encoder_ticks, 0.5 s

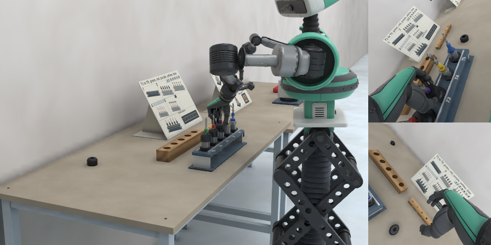R joints 129 118 -114 129 78 -70 9, 357 -421 1061, 0 1 -100, 100 9 0, 58, tips 15 10 124, 24 83 125, 6 83 125, -10 40 66, -22 40 59. L joints 98 23 -114 118 47 -48 67, 362 -80 932, -1 1 -100, -67 75 1, 34, tips 16 -22 124, 24 -70 125, 5 -72 125, -9 -40 60, -21 -40 54. Torso joints 320. Base. Camera 86 2038 1473, 19 -95 -24, -98 -20 0
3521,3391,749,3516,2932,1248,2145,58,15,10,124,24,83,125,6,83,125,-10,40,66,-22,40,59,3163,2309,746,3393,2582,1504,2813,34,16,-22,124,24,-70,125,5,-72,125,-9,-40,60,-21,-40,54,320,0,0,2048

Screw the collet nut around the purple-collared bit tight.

3522,3390,751,3518,2933,1245,2148,58,15,10,124,24,83,125,6,83,125,-10,40,66,-21,40,59,3259,2298,654,3291,3131,1785,2019,20,16,-46,118,22,-56,122,5,-60,121,-10,-42,57,-21,-41,52,319,0,0,2048
